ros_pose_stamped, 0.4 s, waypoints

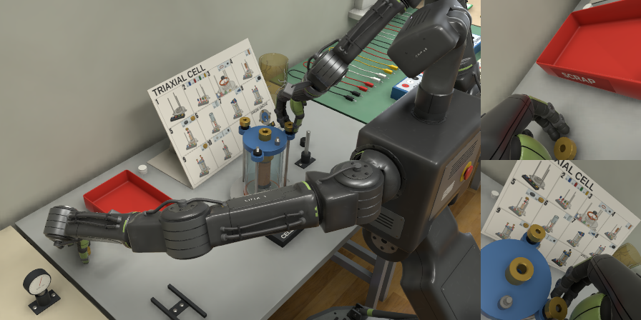R 348 15 226, -4 -2 -100, 98 -19 -3, 19, tips 15 30 124, 23 64 125, 6 62 125, -10 43 56, -22 41 51. L 560 525 16, 0 -1 -100, -87 50 0, 38, tips 15 -20 124, 24 -73 125, 6 -73 125, -10 -40 66, -22 -39 59. Base. Camera -287 909 965, 53 -59 -62, -74 -67 1
right_pose: {position: {x: 0.3485, y: 0.0146, z: 0.2259}, orientation: {x: -0.771, y: -0.637, z: 0.019, w: 0.005}}
right_gripper: {position: 0.0188}
right_thumb: {thumb_x: 0.0151, thumb_y: 0.0295, thumb_z: 0.1245}
right_index: {index_x: 0.0231, index_y: 0.0643, index_z: 0.1250}
right_middle: {middle_x: 0.0057, middle_y: 0.0624, middle_z: 0.1246}
right_ring: {ring_x: -0.0102, ring_y: 0.0426, ring_z: 0.0562}
right_little: {little_x: -0.0219, little_y: 0.0415, little_z: 0.0507}
left_pose: {position: {x: 0.5605, y: 0.5251, z: 0.0159}, orientation: {x: 0.502, y: -0.865, z: 0.003, w: 0.003}}
left_gripper: {position: 0.0383}
left_thumb: {thumb_x: 0.0150, thumb_y: -0.0198, thumb_z: 0.1243}
left_index: {index_x: 0.0239, index_y: -0.0730, index_z: 0.1252}
left_middle: {middle_x: 0.0062, middle_y: -0.0731, middle_z: 0.1253}
left_ring: {ring_x: -0.0099, ring_y: -0.0401, ring_z: 0.0658}
left_little: {little_x: -0.0216, little_y: -0.0388, little_z: 0.0594}
base: {forward: 0.0000, left: 0.0000, turn_left: 0.000}

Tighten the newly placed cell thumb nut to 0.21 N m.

right_pose: {position: {x: 0.3502, y: 0.0143, z: 0.2263}, orientation: {x: -0.838, y: -0.545, z: 0.017, w: 0.003}}
right_gripper: {position: 0.0036}
right_thumb: {thumb_x: 0.0197, thumb_y: 0.0662, thumb_z: 0.1074}
right_index: {index_x: 0.0211, index_y: 0.0463, index_z: 0.1187}
right_middle: {middle_x: 0.0055, middle_y: 0.0493, middle_z: 0.1185}
right_ring: {ring_x: -0.0106, ring_y: 0.0421, ring_z: 0.0560}
right_little: {little_x: -0.0215, little_y: 0.0415, little_z: 0.0506}
left_pose: {position: {x: 0.5608, y: 0.5248, z: 0.0157}, orientation: {x: 0.501, y: -0.865, z: 0.003, w: 0.003}}
left_gripper: {position: 0.0382}
left_thumb: {thumb_x: 0.0151, thumb_y: -0.0199, thumb_z: 0.1243}
left_ring: {ring_x: -0.0100, ring_y: -0.0403, ring_z: 0.0652}
left_little: {little_x: -0.0214, little_y: -0.0388, little_z: 0.0594}
base: {forward: 0.0001, left: 0.0000, turn_left: 0.000}
